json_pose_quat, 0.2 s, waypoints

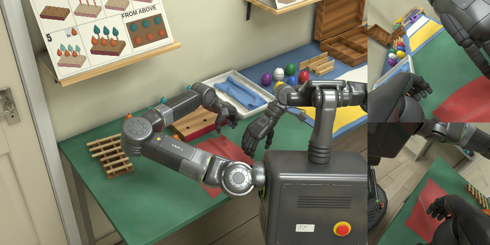R 356 116 68, 0 0 -100, -59 81 0, 60, tips 15 9 125, 21 85 126, 4 85 125, -12 85 122, -28 87 109. L 479 228 69, 2 -2 -100, -59 81 -2, 47, tips 14 -16 124, 22 -78 126, 4 -78 125, -13 -77 121, -27 -80 109. Base. Camera -764 358 1083, 78 2 -62, 3 -100 0
{"right": {"position": [0.356, 0.116, 0.068], "rotation": [0.000, -0.311, 0.950, 0.002], "gripper": 0.060, "thumb": [0.015, 0.009, 0.125], "index": [0.021, 0.085, 0.126], "middle": [0.004, 0.085, 0.125], "ring": [-0.012, 0.085, 0.122], "little": [-0.028, 0.087, 0.109]}, "left": {"position": [0.479, 0.228, 0.069], "rotation": [0.005, -0.311, 0.950, -0.010], "gripper": 0.047, "thumb": [0.014, -0.016, 0.124], "index": [0.022, -0.078, 0.126], "middle": [0.004, -0.078, 0.125], "ring": [-0.013, -0.077, 0.121], "little": [-0.027, -0.080, 0.109]}, "base": [0.000, 0.000, 0.000]}

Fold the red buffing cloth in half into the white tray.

{"right": {"position": [0.356, 0.115, 0.068]}, "left": {"position": [0.479, 0.229, 0.068], "gripper": 0.046, "thumb": [0.015, -0.016, 0.124], "index": [0.021, -0.078, 0.126], "ring": [-0.013, -0.078, 0.121]}}
